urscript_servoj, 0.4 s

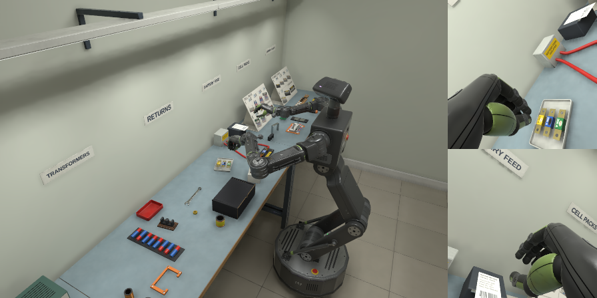R joints 64 66 -75 116 -8 -55 97, 598 -297 234, 72 -1 -69, 68 -17 71, 20, tips 15 29 125, 21 64 125, 4 64 126, -13 65 121, -28 67 110. L joints 72 50 -78 111 40 -47 41, 559 126 170, 33 -8 -94, -80 51 -32, 0, tips 15 -44 124, 21 -55 125, 4 -50 126, -12 -51 122, -28 -53 109. Torso joints 442. Base. Camera -222 1627 1185, 43 -74 -52, -87 -49 -1
servoj([1.1099, 1.1433, -1.3137, 2.0167, -0.1417, -0.9621, 1.6919]) # right
rq_move(201) # right
set_thumb([0.015, 0.029, 0.125]) # right
set_index([0.021, 0.064, 0.125]) # right
set_middle([0.004, 0.064, 0.126]) # right
set_ring([-0.013, 0.065, 0.121]) # right
set_little([-0.028, 0.067, 0.110]) # right
servoj([1.2556, 0.8722, -1.3655, 1.9317, 0.7027, -0.8257, 0.7080]) # left
rq_move(255) # left
set_thumb([0.015, -0.044, 0.124]) # left
set_index([0.021, -0.055, 0.125]) # left
set_middle([0.004, -0.050, 0.126]) # left
set_ring([-0.012, -0.051, 0.122]) # left
set_little([-0.028, -0.053, 0.109]) # left
set_torso([0.442])
set_base([0.000, 0.000, 0.0000])

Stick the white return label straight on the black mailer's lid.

servoj([1.0458, 1.1106, -1.3125, 1.9224, -0.2333, -0.9010, 1.7550]) # right
set_index([0.021, 0.065, 0.125]) # right
set_ring([-0.013, 0.064, 0.121]) # right
set_little([-0.027, 0.067, 0.110]) # right
servoj([1.2557, 0.8720, -1.3657, 1.9300, 0.7034, -0.8250, 0.7071]) # left
rq_move(254) # left
set_thumb([0.015, -0.048, 0.123]) # left
set_index([0.021, -0.052, 0.125]) # left
set_middle([0.004, -0.049, 0.125]) # left
set_ring([-0.012, -0.050, 0.122]) # left
set_little([-0.028, -0.052, 0.109]) # left
